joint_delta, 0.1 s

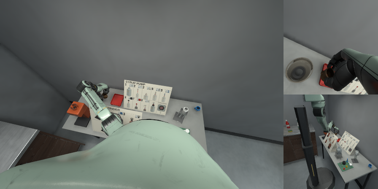R joints -54 33 66 -32 -89 67, 536 456 163, -8 -3 -100, 96 -28 -7, 33, tips 20 30 148, 32 81 150, 8 82 150, -14 52 67. Torso joints 775. Base. Head 12 57. Camera 98 14 961, 53 11 -84, 20 -98 0

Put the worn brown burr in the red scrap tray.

R539505446500546513485t504533489i497483495m499483494r500500500 B500500500 E500500
